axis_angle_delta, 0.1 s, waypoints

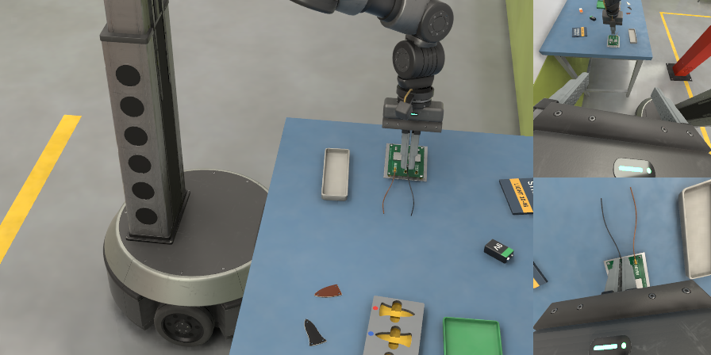R 558 -473 39, 0 -26 -97, -100 0 0, 3. L 518 72 288, -4 -84 -55, -98 13 -12, 110. Camera 512 -1855 1102, -13 77 -63, 99 15 -1

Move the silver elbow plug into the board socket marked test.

right position: 1.8 0.0 -0.1; rotation: 0.40 -0.50 0.77 0.8; gripper: 0.0
left position: 0.1 0.0 0.0
